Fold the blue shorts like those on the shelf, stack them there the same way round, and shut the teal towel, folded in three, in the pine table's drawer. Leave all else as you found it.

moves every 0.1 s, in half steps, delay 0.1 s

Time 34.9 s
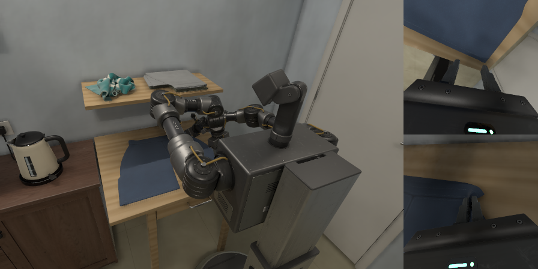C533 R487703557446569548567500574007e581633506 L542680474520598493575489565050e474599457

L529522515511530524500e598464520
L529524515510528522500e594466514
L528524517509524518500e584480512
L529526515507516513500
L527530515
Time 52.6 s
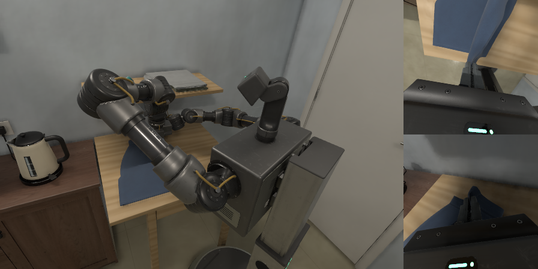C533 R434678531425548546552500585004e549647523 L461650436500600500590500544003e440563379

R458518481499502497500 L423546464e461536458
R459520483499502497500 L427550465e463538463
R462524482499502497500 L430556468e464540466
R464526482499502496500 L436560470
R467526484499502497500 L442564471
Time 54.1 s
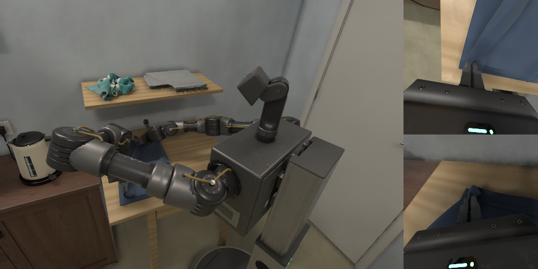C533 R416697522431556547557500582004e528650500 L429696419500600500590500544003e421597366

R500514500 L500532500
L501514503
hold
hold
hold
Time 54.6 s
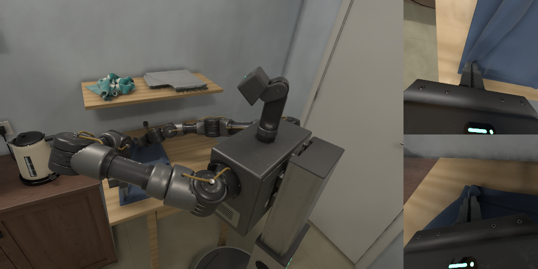C533 R416698521432556547557500582004e528650499 L429700419499600500590500544003e421600367

hold
R503494503 L508488502
R507488504502500501500 L515476507
R512480508503500503500 L526458512
R516476509503498505500 L533448516498500499500
R520472510503498505500 L540438521
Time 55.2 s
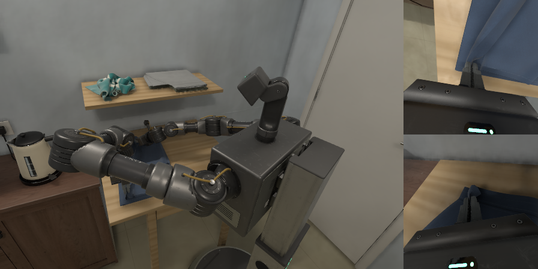C533 R417695523431554548557500582004e531650503 L433693421499600500590500544003e422596368

R524470512503498505500 L545432522
R526468512505498506500 L549430524e521448521
R526468512505498506500 L551428524e523446522
R526468512505498506500 L553430525499500497500e526448525
R526470512505498506500 L555432525e526450525
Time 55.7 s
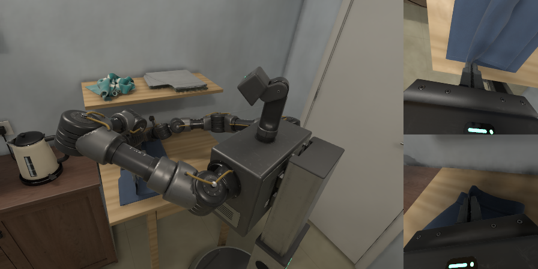C533 R423688525428550548555500583004e538649512 L444677427500600500590500544003e427584374

R527470513505498506500 L555434525e528452525
R527470513505498506500 L555434525e530452524
R529470513505498506500 L557436526
R531470514505496506500 L559434527
R531470514503496505500 L560436529
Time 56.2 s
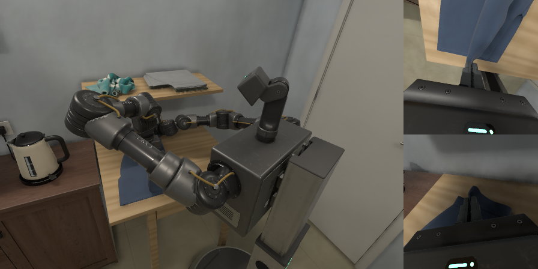C533 R430681529425544548554500584004e546648520 L457661434500600499590500544003e434573380

R531472514503496505500 L560436529
R533472514503498505500 L563438528
R533474514505498506500 L563438528
R535474515505496506500 L564440528
R535474515505496506500 L566442529e550456528
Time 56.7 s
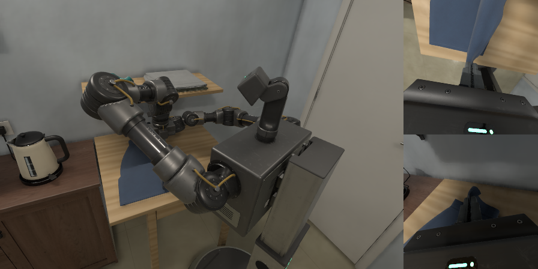C533 R438675532422540548552500586004e555646527 L471646441500600499590500544003e443563387

R535476517503496505500 L564446528
R531478514503498505500 L559450527
R526482512 L546462521
R519488508501498503500 L531472514
R509492505 L517484505
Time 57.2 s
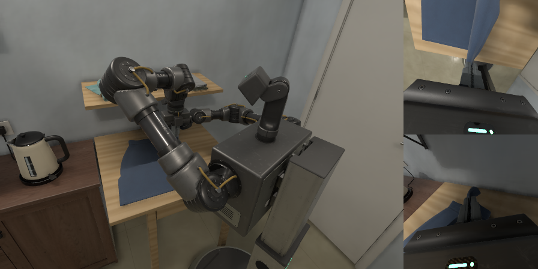C533 R444670536419537546550500587004e563644532 L484636447500600499590500544003e453556393

R503498503502500501500
hold
R498500499 L500500500
hold
hold
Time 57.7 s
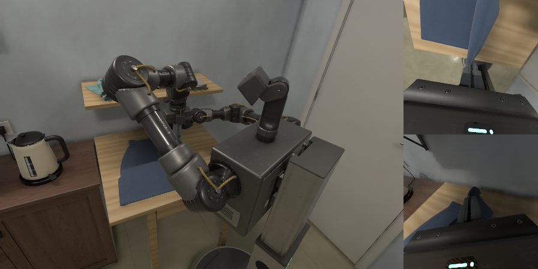C533 R445670536419536547550500587004e563644532 L484635448501600500590500544003e454555394

hold
hold
hold
hold
hold
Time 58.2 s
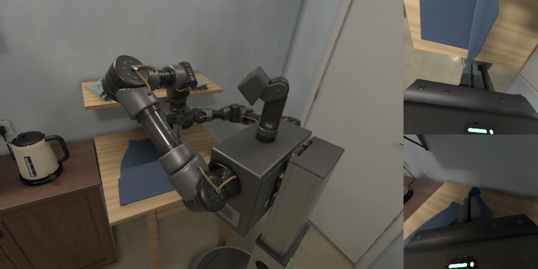C533 R445670536419536547550500587004e563644532 L484635448501600499590500544003e454555394

hold
hold
hold
hold
hold
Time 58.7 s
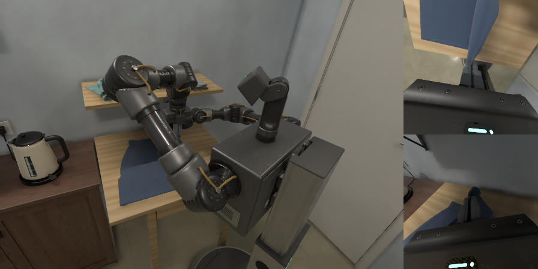C533 R445670536419536547550500587004e563644532 L484635448501600499590500544003e454555394

hold
hold
hold
hold
R498500499 L497502497
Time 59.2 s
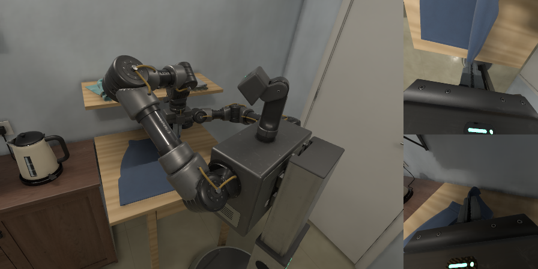C533 R445670536419536547550500587004e563644532 L484635448501600499590500544003e454555394

R494502498500500500500 L492504493500498500500
R490504497 L484510491
R487504494499500497500 L479514487
R485506493499502497500 L475518486
R483506493499502497500 L471518485
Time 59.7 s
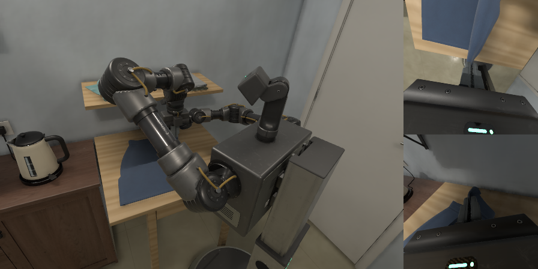C533 R443670535420538547550500586004e561644531 L481638446501600500589500545003e451557391

R481508492 L469522484
R481508492499502497500 L469524484501500503500
R481510492 L469526484
R481510492499502497500 L467526484
R483512493499500497500 L465528483
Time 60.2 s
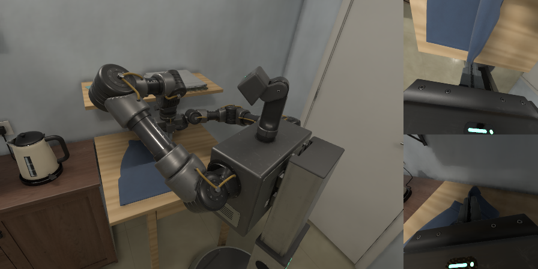C533 R438673533421539548552500586004e556645528 L473644442500600500590500544003e445561388

R482512490499500497500 L465530483e477516480
R481514492499502497500 L464532481
R480514490499502496500 L464534481
R481516492497502495500 L464536481
R481516492 L464536482
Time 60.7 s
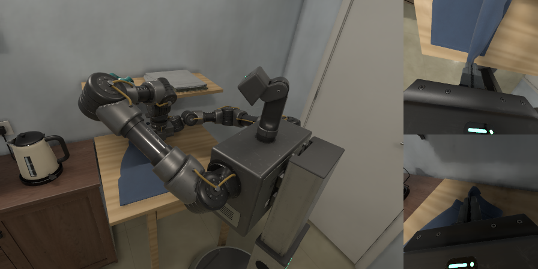C533 R434676531423542548553500585004e550646524 L465652437500600500590500544003e439566383

R481518492497500497500 L464538482
R482518490499502497500 L464538482
R482516490499502497500 L464540482
R482518490499502497500 L464540482
R482518490497502497500 L464542482
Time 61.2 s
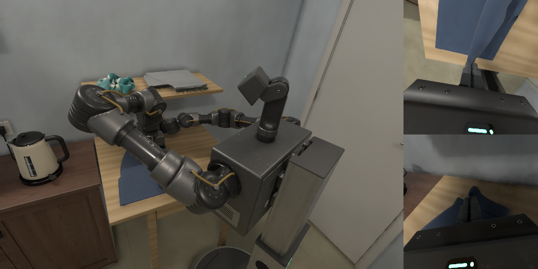C533 R430680529425545548554500584004e545647520 L456661433500600500590500545003e433573379

R482522490497502495500 L464542482500500500500
R481520492 L464544482
R481522492499502497500 L464546482e482528484
R483520493497502497500 L465548483
R483522493497502497500 L467548484
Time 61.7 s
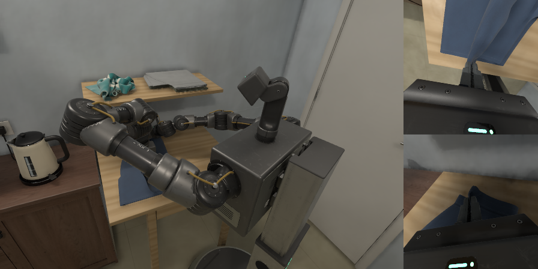C533 R425686526427548548555500583004e540649515 L448672429500600500590500544003e428581375

R483522493497502495500 L465550483
R483526493497504495500 L465552483
R483524493495504494500 L467554484
R483526493495504494500 L467556484
R484526491495504494500 L467556484
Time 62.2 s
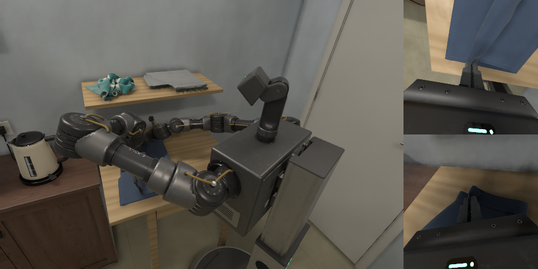C533 R421692525430553548557500582004e534649508 L440685425500600500590500545003e424590372

R486528491496504492500 L469558484
R485526493495504494500 L471556485
R487524494495504494500 L475552486e492530493
R491520495 L480540490
R495514496499502497500 L486528491
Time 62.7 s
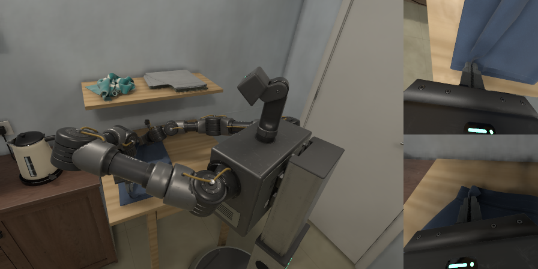C533 R418698523435558549560500580004e529650501 L433698421500600500590500545003e421599369

L493516496
R498502499
hold
hold
hold
R499500497500500500514 L496500499500500500514
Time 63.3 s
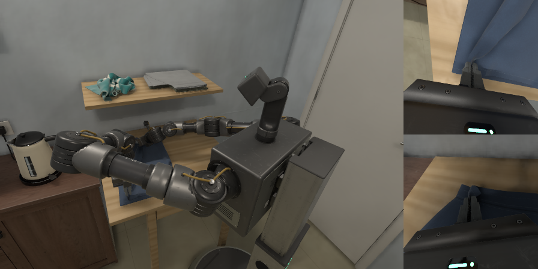C533 R417699523435558549560500580004e528650499 L432700421500600500590500545003e421600369

R495500494500500500515 L493500496500500500516
R492500491 L491500495
R492498491500500500515 L491500495500500500519
R492498491 L489498496
R494500494500500500507 L489498496500500500508
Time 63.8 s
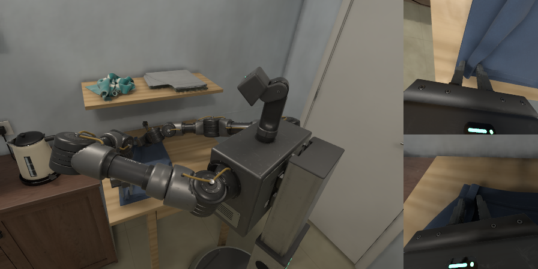C533 R416699521435558549560500580027e526650497 L430700420500600500590500545027e421600367

R494500492 L490498497
R494500492500500500508 L491500495500500500507
R494498492 L491500495
R492500491500500500508 L491500495500500500508
R492500491 L490500497
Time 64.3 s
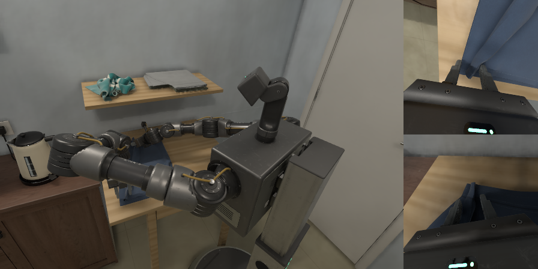C533 R414699519435558549560500580051e525649495 L428700419500600500590500545050e420601366

R494500494 L490500497
R497498497
hold
hold
L500498500
hold
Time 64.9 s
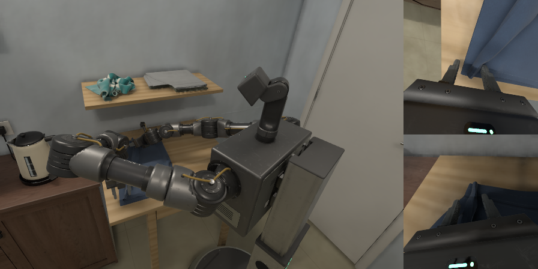C533 R413699518435558549560500580051e524649493 L427700418500600500590500544050e420601365

hold
R499502497 L498502499
R498502493 L496502499
R495502488 L492504500
R492502485 L489504501
R489502482 L486504504
R488502479 L482502505
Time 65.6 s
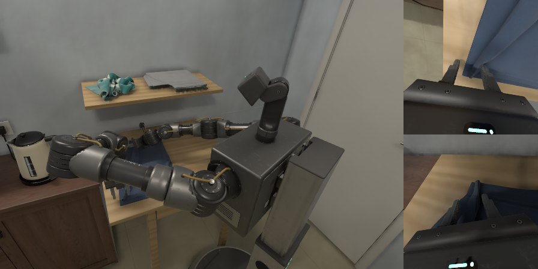C533 R412699516435558549560500580051e522649491 L425701418500600500590500544050e420601365

R487500475 L480502504
R484500476 L478500504
R482498471 L475500505
R480498471 L473500506
R480498471 L471500506
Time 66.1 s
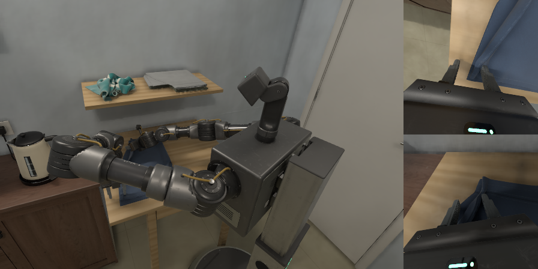C533 R409699510435558549560500580051e518648483 L419701419500600500590500545050e420602366

R480500475 L473500506
R484500478 L477500506
R488500484 L484500505
R494498492
hold
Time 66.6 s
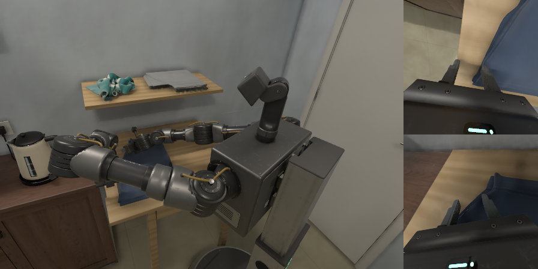C533 R405699504435558549560500580051e514645473 L414701420500600500590500545050e420602367

hold
hold
R501494496 L500494500
R502486494500498500500 L498490499
R506476495 L498482499
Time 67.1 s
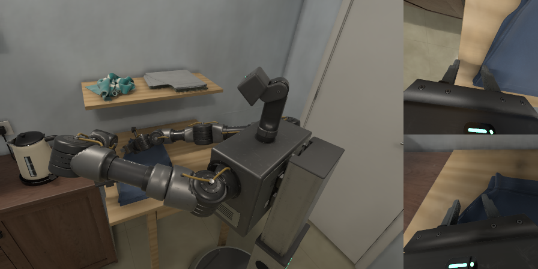C533 R405699504435558549560500580051e515645475 L414700420500600500590500544050e420602367

R509470499500498500500 L499476497
R511466499500496500500 L498470499
R511466499 L498466499
R512470502498496499500 L500464500
R514476502498494499500 L500462500
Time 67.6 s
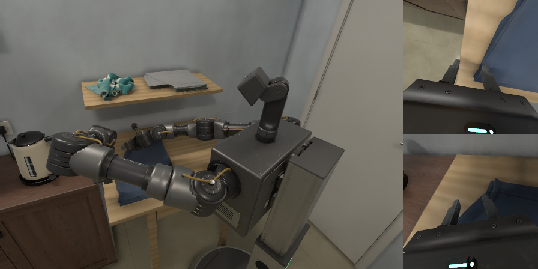C533 R407691504434558547558500581051e518644485 L413694420500600501590500544050e421598365

R515482505499492497500 L500458500
R517488507499490497500 L500458500
R517492514499486497500 L499456502
R518494516499482497500 L499456504
R521494521499482497500 L500452508
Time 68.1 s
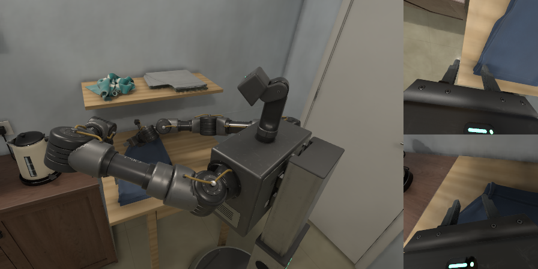C533 R410688505431560541551500586051e523644495 L413684420500600501590500544050e422592364

R523494526499482497500 L501450509
R526496531499480497500 L501448511
R527496535499480497500 L501448511
R530498539499480497500 L502446515
R531498543499482497500 L502444515
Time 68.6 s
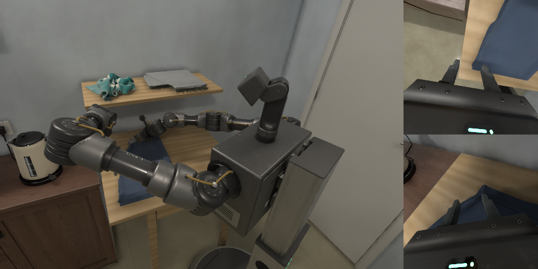C533 R416687512427562529537499593051e531644507 L413672423500600501590500544050e425586365

R533498548497482497500 L501440517e522454517
R533496550497482497500 L501440517e527446521
R533498550499482497500 L500442519e525452520
R530498545499484497500 L501448517e520466517
R524500539499488497500 L500458513
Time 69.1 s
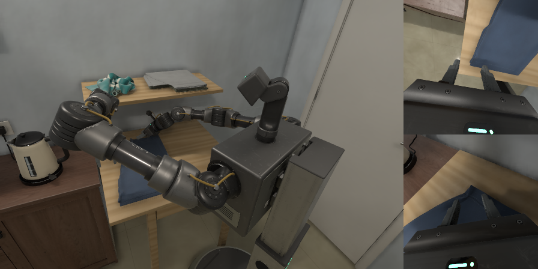C533 R423687524425563518523500597051e539642516 L413659427500600501590500544050e430576369

R516500528499490497500 L500470508
R510500516 L501484504
hold
hold
L500500500
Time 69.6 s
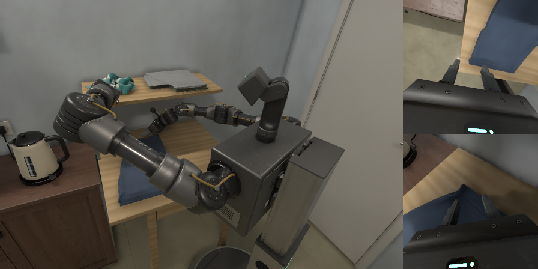C533 R426687529425565513517500599051e541641518 L413653428500600501590500544050e431573370

hold
R499504502
R499512504501496503500
R498520506501494503500
R500522508501492503500
R497520510501494503500
